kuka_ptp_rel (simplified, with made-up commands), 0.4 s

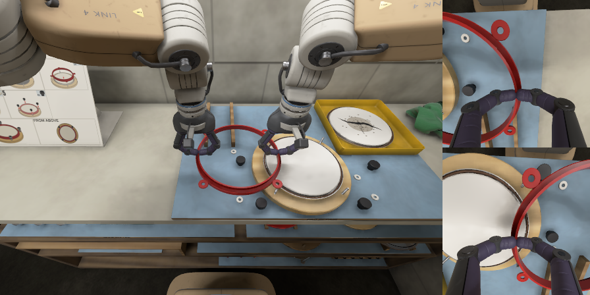R joints 118 12 -115 90 -70 25 77, 425 -149 93, 0 1 -100, 0 100 1, 0, tips 0 -8 130, 0 6 131. L joints 116 -5 -114 75 -70 30 80, 424 59 92, -1 0 -100, 0 100 0, 0, tips 0 7 130, 0 -7 130. Torso joints 418. Base. Head 0 49. Camera 109 -1 484, 66 0 -75, 0 -100 0

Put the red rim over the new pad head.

R: PTP_REL {A1 0.67, A2 3.55, A3 -2.02, A4 0.52, A5 0.42, A6 0.07, A7 -3.44}
L: PTP_REL {A1 -0.45, A2 -6.69, A3 -2.01, A4 -9.17, A5 -0.10, A6 3.78, A7 -2.05}
